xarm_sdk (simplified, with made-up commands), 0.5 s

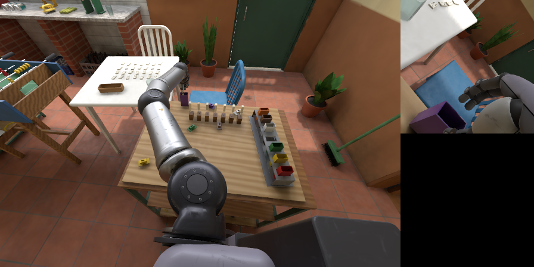R 215 -783 895, 0 0 -100, 6 -100 0, 36, tips 13 15 105, 20 64 105, 5 63 105, -8 34 55. Base. Head -85 52. Camera 57 -78 1419, 5 -61 -79, -100 -9 0
arm.set_servo_cartesian([215.3, -782.5, 895.3, -179.9, -0.2, 3.2])
arm.set_gripper_position(378)
arm.move_thumb(12.7, 15.1, 104.5)
arm.move_index(19.8, 63.7, 105.4)
arm.move_middle(5.4, 63.4, 105.2)
arm.move_ring(-8.5, 33.7, 55.2)
base.move(0.0, 0.0, 0.0)
head.move(-85.0, 52.0)

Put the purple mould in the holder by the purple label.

arm.set_servo_cartesian([213.4, -783.7, 870.2, -180.1, 0.1, 3.2])
arm.set_gripper_position(63)
arm.move_thumb(12.7, 23.4, 103.7)
arm.move_index(19.9, 56.9, 104.6)
arm.move_middle(5.4, 56.7, 104.4)
arm.move_ring(-8.5, 33.7, 55.1)
